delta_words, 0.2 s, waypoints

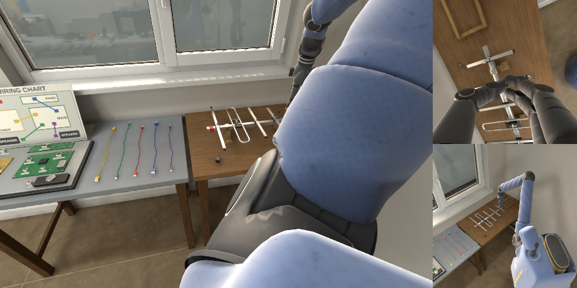R 341 435 813, 2 99 15, -20 15 -97, 0, tips 0 -8 175, 15 8 177, -15 9 177. Base. Head -63 40. Camera 654, 0 64 77, 100 0 0

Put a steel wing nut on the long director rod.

R left 59 down 11 away 5 tipaway 1 ccw 17 tipleft 1t500508497i500492497m500494498 B500500500
